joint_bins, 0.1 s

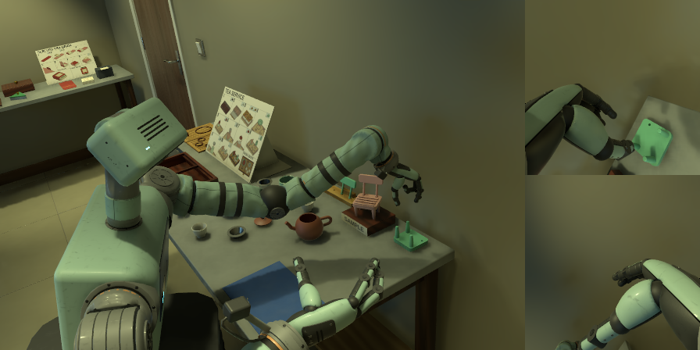R joints 9 61 47 133 -97 49 -97, 425 -303 412, 30 94 17, 95 -30 -4, 81, tips 13 -10 103, 18 89 104, 3 90 105. L joints 76 21 6 61 45 -107 42, 732 238 146, -3 -1 -100, -100 -4 3, 24, tips 13 -14 104, 13 -64 106, 5 -37 62. Torso joints 163. Base. Camera 333 -787 802, 3 89 -45, 99 -10 -14

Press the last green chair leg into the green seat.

128 128 128 128 128 128 128 255 128 128 128 128 128 128 128 128 128 126 132 134 135 132 117 131 75 128 128 128 128 128 128 128 128 128 128 128 128 128
